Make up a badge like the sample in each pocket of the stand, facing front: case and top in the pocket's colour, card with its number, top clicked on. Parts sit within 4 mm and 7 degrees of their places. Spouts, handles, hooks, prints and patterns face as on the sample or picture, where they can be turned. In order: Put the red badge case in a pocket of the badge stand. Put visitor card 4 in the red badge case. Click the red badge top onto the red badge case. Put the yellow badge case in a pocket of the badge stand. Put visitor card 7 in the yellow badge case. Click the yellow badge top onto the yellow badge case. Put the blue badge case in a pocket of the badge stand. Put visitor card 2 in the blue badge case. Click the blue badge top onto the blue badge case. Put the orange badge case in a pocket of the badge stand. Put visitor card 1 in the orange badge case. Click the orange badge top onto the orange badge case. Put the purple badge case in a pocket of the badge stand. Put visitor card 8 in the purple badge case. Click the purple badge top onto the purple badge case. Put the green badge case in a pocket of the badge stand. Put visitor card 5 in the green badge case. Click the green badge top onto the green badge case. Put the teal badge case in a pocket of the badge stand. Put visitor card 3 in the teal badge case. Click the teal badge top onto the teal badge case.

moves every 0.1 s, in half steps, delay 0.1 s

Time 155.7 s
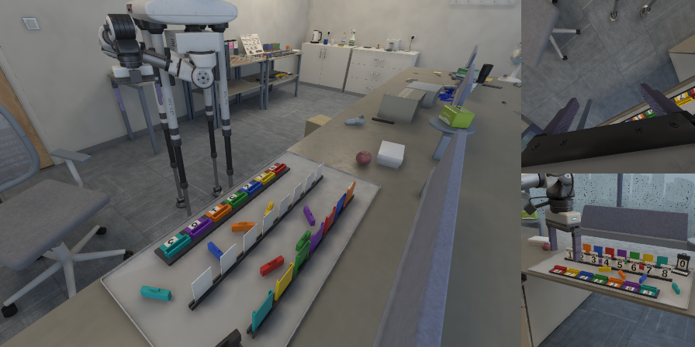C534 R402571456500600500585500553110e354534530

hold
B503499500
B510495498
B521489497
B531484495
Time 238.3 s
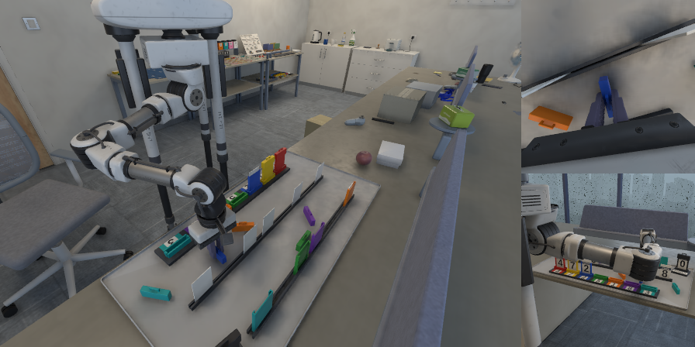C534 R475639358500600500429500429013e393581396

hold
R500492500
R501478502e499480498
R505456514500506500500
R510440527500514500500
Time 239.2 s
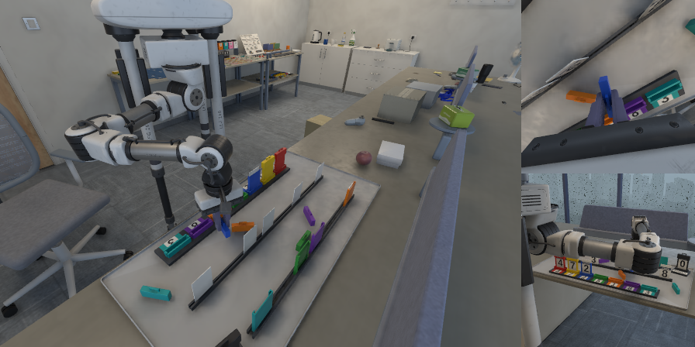C534 R480621373501600500409500457013e393573395

R532462590502568500500
R532466592502570500500
R532470592502570500500e526482486
R533474594502570500500e533474483
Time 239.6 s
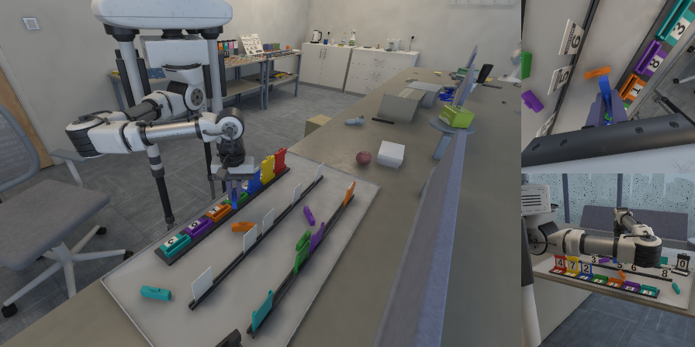C534 R487614393500600500400500508013e397569392

R533476594502570500500
R533478594500566500500
R533480594500554500500
R533486594502540500500
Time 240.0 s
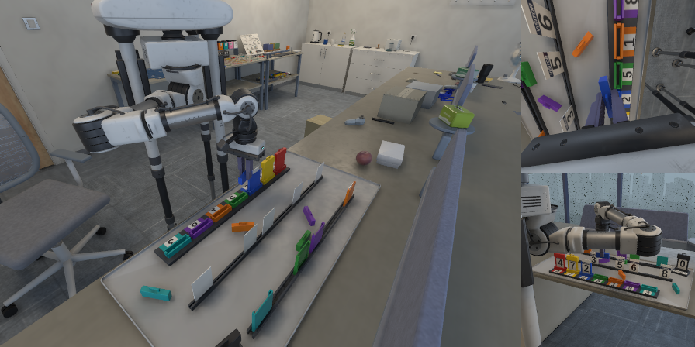C534 R494609414500600499415501552013e408564388

R531492585502522500500
R526500572502508500500e559480487
R515510543e536490494
R504518517
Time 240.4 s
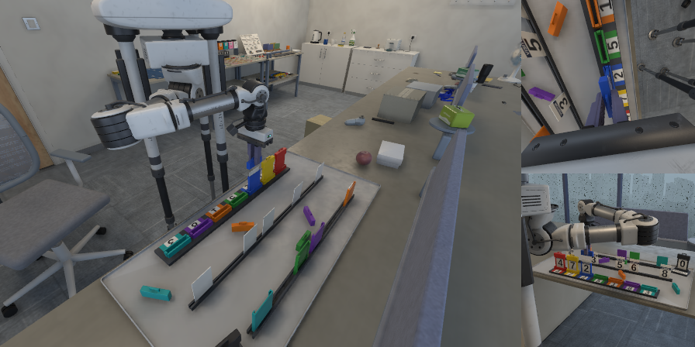C534 R499609429500600500420500560013e420560386

R501514502
hold
R500500500
hold
hold
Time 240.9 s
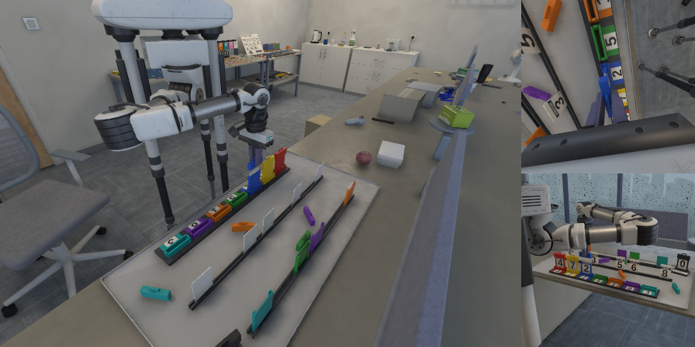C534 R499611429500600500420500560013e421561385

hold
hold
R497508497
R495516495
R497520497
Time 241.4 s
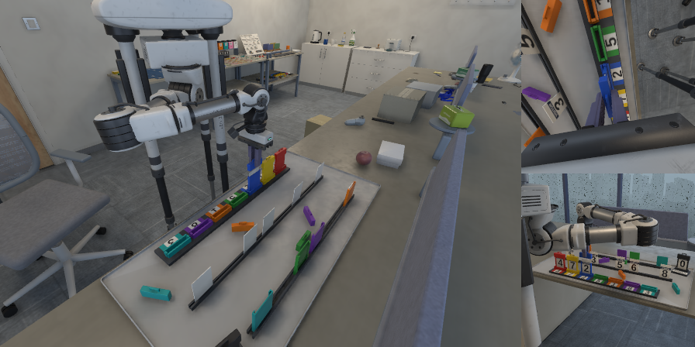C534 R499612429500600500420500560013e420562386

R498524500
R500526500499500498500
R500524500
R500524500
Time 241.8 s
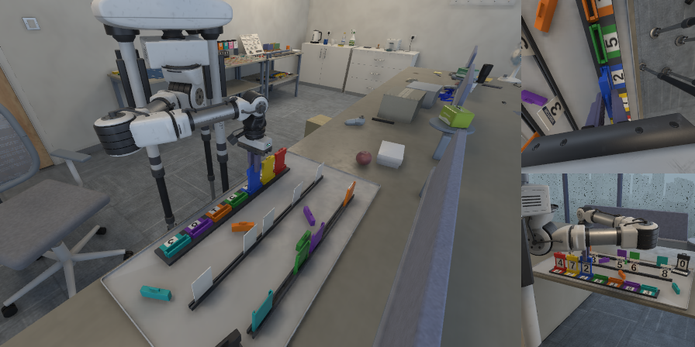C534 R499618428501600500420501560013e419565386

R500524500
R500524500
R500528500
R500530500
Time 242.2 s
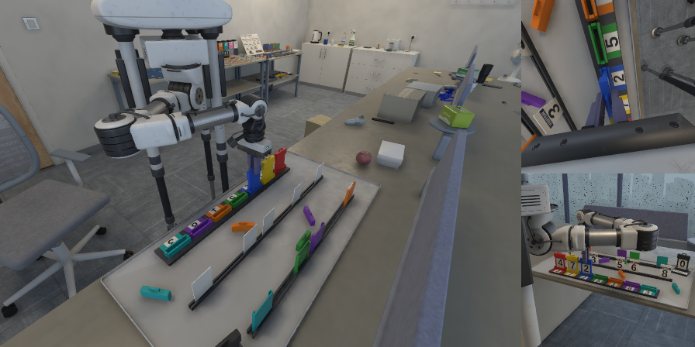C534 R499619428501600499420502560013e419566386

R500528500
R500512500
R500494498
R500482500
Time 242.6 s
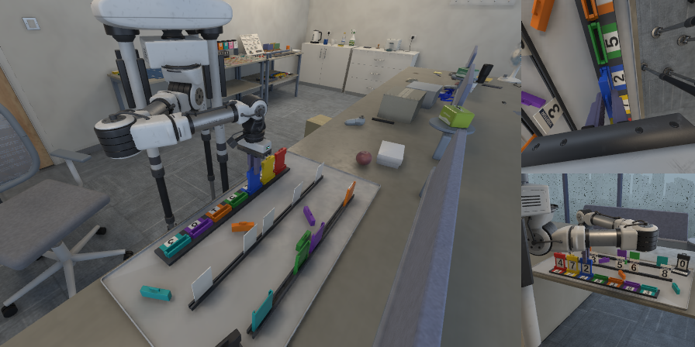C534 R499619428501600500420501560013e419567386

R500474502
R501480502
R502490500
hold
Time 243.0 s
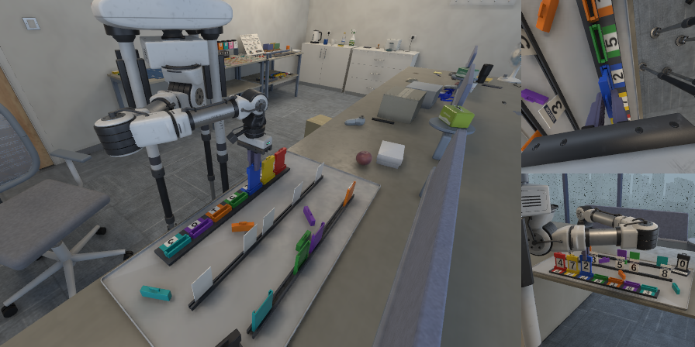C534 R499615429501600500420501560013e419565385

hold
hold
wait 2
R500508500e498498500
R498516500e500500502
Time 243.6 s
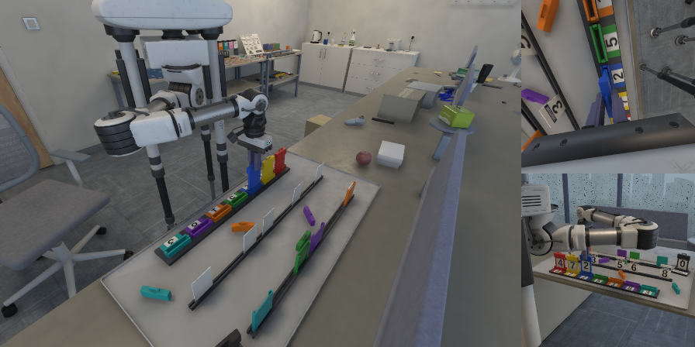C534 R499616428501600500420501560013e419565385

R498518500
R500516500
R500510500
R500508500500500502513
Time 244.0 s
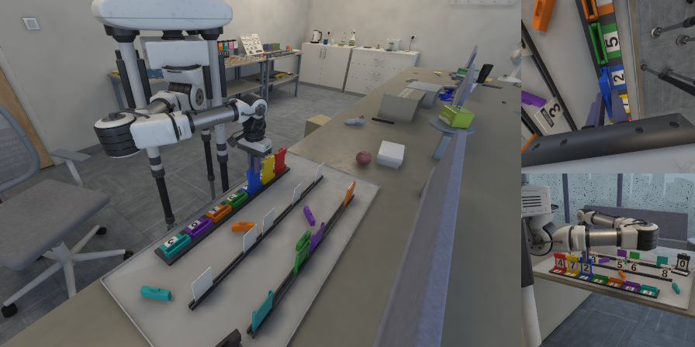C534 R499619428501600500420501560013e419566386

hold
hold
hold
hold
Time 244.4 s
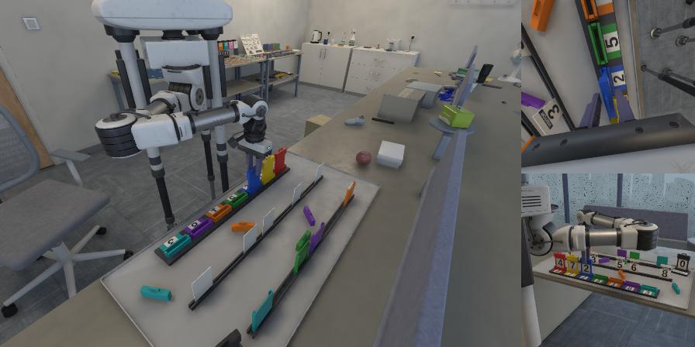C534 R499619428500600500420500560026e419566385

hold
R500488500
R500476500
R500462498
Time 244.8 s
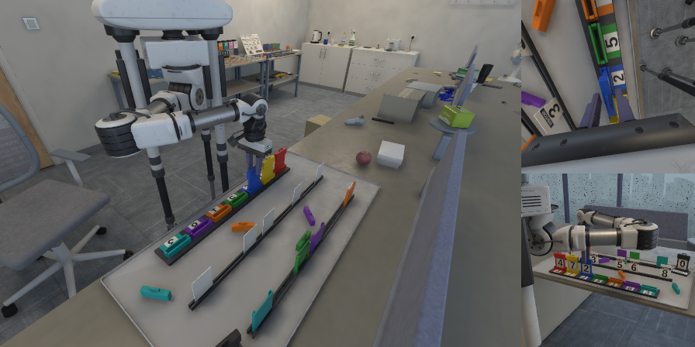C534 R499617428500600500420500560026e419565385

R509452498
R538456495
R568468489e565474493
R589482488e585476496
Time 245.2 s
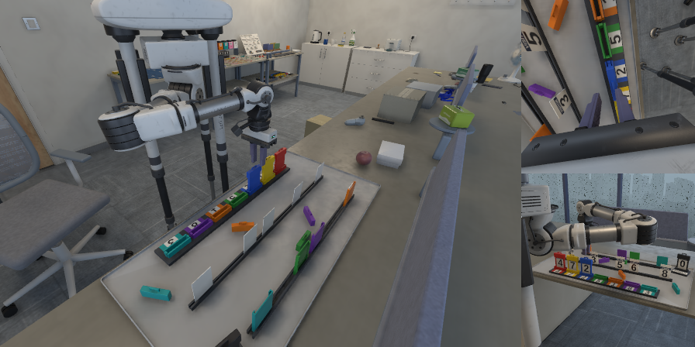C534 R507608427500600500420500560026e427560385

R600492487
R602498485
R603502483
R604506486500502498500e586498512
